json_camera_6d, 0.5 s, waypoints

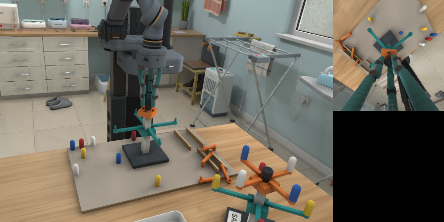R -66 -34 1004, -9 90 43, -89 12 -44, 27. Base. Camera 1467, 9 -90 -43
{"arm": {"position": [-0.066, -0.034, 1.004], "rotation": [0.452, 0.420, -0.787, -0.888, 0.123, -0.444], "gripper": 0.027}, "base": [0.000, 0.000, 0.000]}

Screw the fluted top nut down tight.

{"arm": {"position": [-0.065, -0.034, 1.004], "rotation": [0.452, 0.419, -0.787, -0.888, 0.123, -0.444], "gripper": 0.042}, "base": [0.000, 0.000, 0.000]}
